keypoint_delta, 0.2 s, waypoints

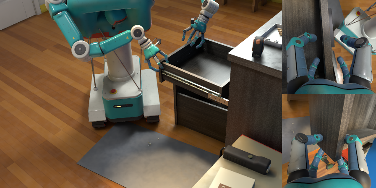R 17 997 1528, 50 82 -28, 6 -36 -93, 24, tips 0 -27 120, 22 0 120, 0 11 119, -22 0 121. L 180 974 1712, -53 79 -32, -85 -52 10, 73, tips 0 42 123, 44 0 122, 0 -44 122, -40 0 123. Camera 1508, -5 60 80, 100 9 0

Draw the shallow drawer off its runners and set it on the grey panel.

R497497501507491485504501512t500522490i469500480m500475479r533500476 L504480502492495502509506500t500505501i505500500m500496501r492500500
